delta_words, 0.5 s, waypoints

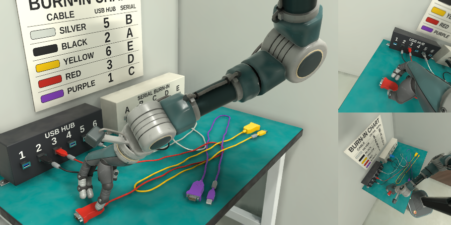R -160 448 585, -24 95 -21, -66 0 75, 35, tips 15 22 124, 23 73 125, 6 72 125, -10 40 66, -21 39 59. Base. Camera 486, 0 40 92, 100 0 0

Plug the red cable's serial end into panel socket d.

R left 5 down 21 ccw 1 open 1t500499500i500499500m500501500r500500500l500500500 B500500500
